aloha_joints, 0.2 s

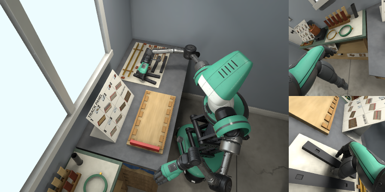R joints 57 86 -39 86 118 -71 -60, 511 -457 832, 1 0 -100, 60 80 0, 21, tips 15 22 124, 15 72 125, 6 44 74, -10 40 66, -22 39 60. L joints 65 56 -1 111 55 -113 25, 515 386 1026, 1 -1 -100, -99 -17 -1, 96, tips 15 12 123, 21 -106 124, 4 -106 125, -13 -107 122, -28 -104 102. Torso joints 135. Base. Camera 662 646 2046, -8 -60 -80, -99 14 0
[1.133, 0.974, -0.026, 1.933, 0.967, -1.977, 0.440, 1.00, 0.015, 0.012, 0.123, 0.021, -0.106, 0.124, 0.004, -0.106, 0.125, -0.013, -0.107, 0.122, -0.028, -0.104, 0.102, 0.987, 1.493, -0.684, 1.493, 2.060, -1.234, -1.054, 0.22, 0.015, 0.022, 0.124, 0.015, 0.072, 0.125, 0.006, 0.044, 0.074, -0.010, 0.040, 0.066, -0.022, 0.039, 0.060, 0.135, 0.000, 0.000, 0.000]

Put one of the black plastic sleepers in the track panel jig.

[1.133, 0.975, -0.025, 1.934, 0.967, -1.977, 0.440, 1.00, 0.015, 0.012, 0.123, 0.021, -0.106, 0.124, 0.004, -0.106, 0.125, -0.013, -0.107, 0.122, -0.028, -0.104, 0.102, 0.979, 1.493, -0.688, 1.493, 2.062, -1.223, -1.060, 0.22, 0.015, 0.022, 0.124, 0.015, 0.072, 0.125, 0.006, 0.044, 0.074, -0.010, 0.040, 0.066, -0.021, 0.039, 0.059, 0.135, 0.000, 0.000, 0.000]
